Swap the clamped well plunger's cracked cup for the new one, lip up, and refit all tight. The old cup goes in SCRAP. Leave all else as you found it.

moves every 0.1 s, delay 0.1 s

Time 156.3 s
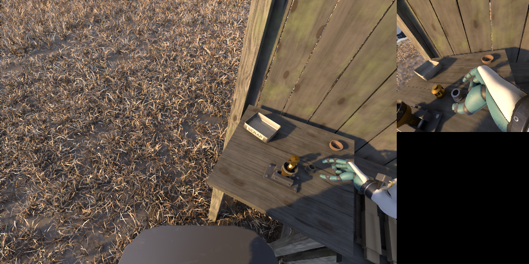C551 R632671339429559538548501588043t515507625i515587626m507543570r490540561l479539555e612603246

R457462496499480497500r500501503l500500502
R452465497499479497500m500500502r500500502
R451470499499480497500r500500502l501500502
R449477500499481497500
R452497501499486498500l501500502
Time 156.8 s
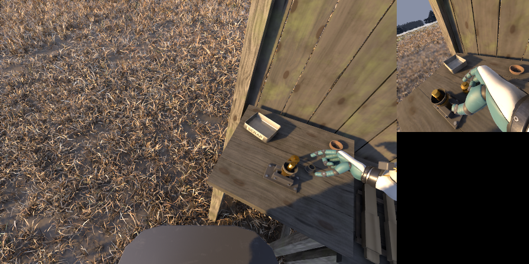C551 R611655336423563512516500599045t515505624i515588626m507543574r490541565l479539558e621589239

R454515502500492499500l500500501
R463523502
R472519502
R485511501500500500500
R493504501
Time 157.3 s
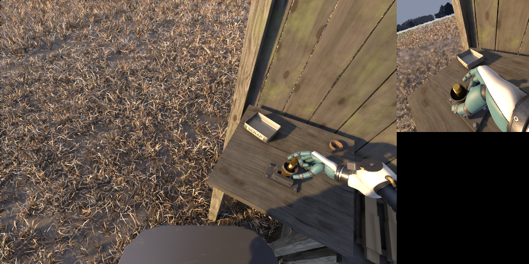C551 R593662336423564504506501600045t515505624i515588626m507543574r490541566l479539559e615599237

hold
R499499500
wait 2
Rt500504500i500496500
hold
Rt500504500i500496500
Rt500504500i500495500
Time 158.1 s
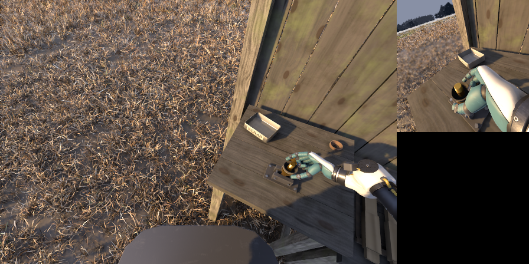C551 R592662336423564504506501600041t515508624i515585626m507543574r490541566l479539559e614601237

Rt500504500i500495500
Rt500504500i500495500
Rt500503500i500495500
Rt500503500i500495500
Rt501504500m500500499
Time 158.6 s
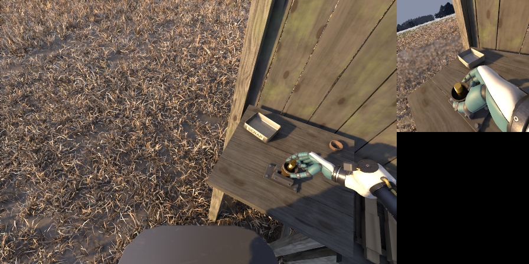C551 R592662336423564504506501600033t515512625i515578626m507543574r490541566l479539559e614601237

Rt501510499i501491499m500500497r500500497l500501498
Rt501514498i502486497l501500497
Rm500500497r500500497l501501497
R498494500t500516498i501484497m500500497r500500497l501501498
R498487500i501485498m500500497r500500497l501500498
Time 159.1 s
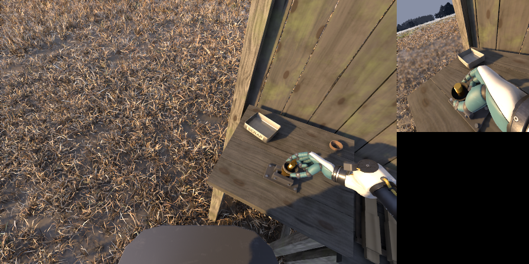C551 R592662336423564504506501600030t515515624i515576625m507543571r490541562l479540556e614601237

R499480500t501515498m500500497r500500497l500500498
R499478500m500500497r500500497l500500498
R499477501
R499476502500500499500m500500497r500501498l500501498
R497478510500501498500
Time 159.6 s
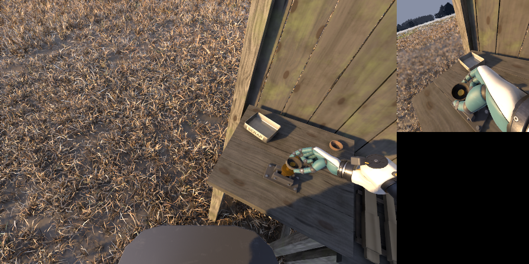C551 R592653336424564504506501600029t515516624i515575625m507543566r490541558l479540553e619592237

R495482523500502496500
R493486535499502494500m500501498r499501499l500501499
R492489543499503492500
R492491548499504491500
R491493551499504491500m500501500r500501499
